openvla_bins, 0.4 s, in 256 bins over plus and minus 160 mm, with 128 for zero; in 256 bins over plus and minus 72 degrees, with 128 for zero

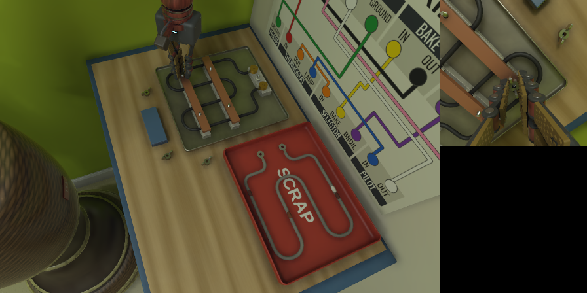R -100 -206 741, -6 44 89, -95 -31 9, 13. Camera 651, 7 -44 -89

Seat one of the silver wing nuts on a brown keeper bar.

128 128 128 127 130 133 54
